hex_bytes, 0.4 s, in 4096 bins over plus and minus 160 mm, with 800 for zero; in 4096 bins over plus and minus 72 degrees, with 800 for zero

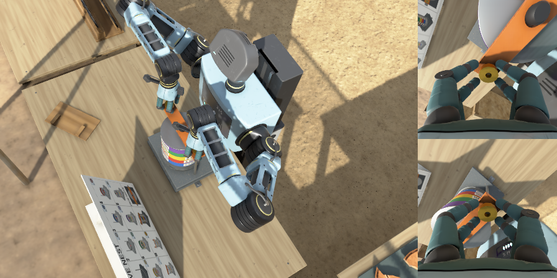R -50 1204 769, 1 100 0, 34 0 94, 27, tips 19 -21 131, 19 22 131, -19 21 131, -19 -22 131. L 53 1204 587, 0 100 0, 40 -1 92, 27, tips 19 21 131, 19 -22 131, -19 -21 131, -19 22 131. Base. Camera 1458, 7 88 46, 100 -8 0

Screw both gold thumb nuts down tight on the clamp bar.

8038018057F28042BEC2E8008008008008008008008008008008008007F780A8037FA7F82B0C2C800800800800800800800800800800800800800800800
